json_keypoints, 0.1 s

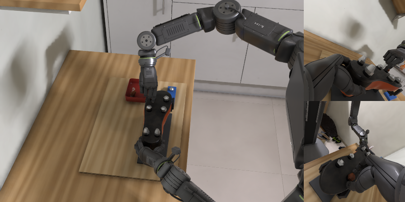R 557 -235 152, 0 -1 -100, -22 98 -1, 15, tips 13 20 104, 13 59 105, 6 36 62, -8 34 56, -18 33 50. L 533 -58 107, -1 -97 -26, -100 1 0, 59, tips 13 -5 105, 17 -77 106, 3 -76 105, -10 -74 102, -23 -73 92. Base. Camera 408 816 1118, 10 -72 -68, -99 -14 0
{"right": {"points": [556.7, -234.5, 271.5, 560.5, -252.5, 151.6, 552.8, -218.1, 151.4], "thumb": [13.0, 19.9, 104.0], "index": [12.7, 59.0, 105.3], "middle": [5.7, 36.3, 62.4], "ring": [-8.3, 34.0, 55.5], "little": [-18.3, 33.3, 50.1]}, "left": {"points": [533.4, 58.0, 137.7, 493.0, -57.8, 106.9, 572.3, -58.2, 106.8], "thumb": [12.7, -4.5, 104.6], "index": [17.4, -76.8, 106.0], "middle": [3.4, -76.1, 105.5], "ring": [-10.3, -74.3, 102.3], "little": [-23.2, -72.7, 92.4]}, "base": [0.0, 0.0, 0.000]}

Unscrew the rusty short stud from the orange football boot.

{"right": {"points": [556.3, -235.5, 271.5, 550.1, -252.7, 151.6, 561.5, -219.6, 151.4], "thumb": [13.0, 19.6, 104.0], "index": [12.7, 58.2, 105.3], "middle": [5.7, 36.4, 62.6], "ring": [-8.3, 34.1, 55.0], "little": [-18.1, 33.3, 49.8]}, "left": {"points": [533.1, 57.2, 137.9, 500.2, -58.5, 106.9, 564.6, -58.9, 106.9], "thumb": [13.3, -36.4, 99.6], "index": [17.1, -61.6, 106.0], "middle": [3.3, -66.6, 104.6], "ring": [-9.7, -69.2, 102.3], "little": [-23.6, -73.7, 91.6]}, "base": [0.1, 0.0, 0.000]}
